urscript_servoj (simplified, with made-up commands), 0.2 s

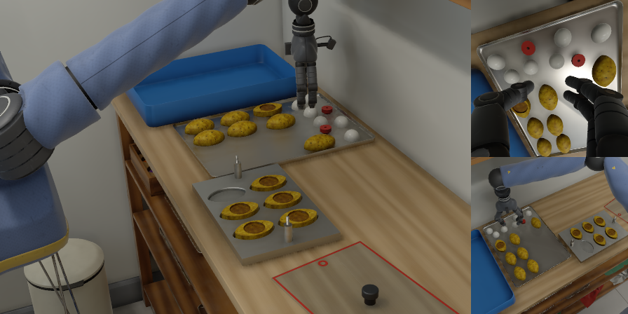R joints 115 5 -123 72 -69 33 -88, 909 33 87, -1 0 -100, -45 -89 0, 57, tips 0 -40 177, 15 39 178, -15 39 178. Torso joints 535. Base. Camera -160 -1623 958, 40 79 -47, 87 -48 -6
servoj([2.0123, 0.0937, -2.1438, 1.2515, -1.2071, 0.5790, -1.5353])
rq_move(160)
set_thumb([0.000, -0.040, 0.177])
set_index([0.015, 0.039, 0.178])
set_middle([-0.015, 0.039, 0.178])
set_torso([0.535])
set_base([0.000, 0.000, 0.0000])

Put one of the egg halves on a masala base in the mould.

servoj([1.9798, 0.0209, -2.1677, 1.1192, -1.2107, 0.6079, -1.5617])
set_middle([-0.015, 0.038, 0.178])
set_base([0.000, 0.000, -0.0002])
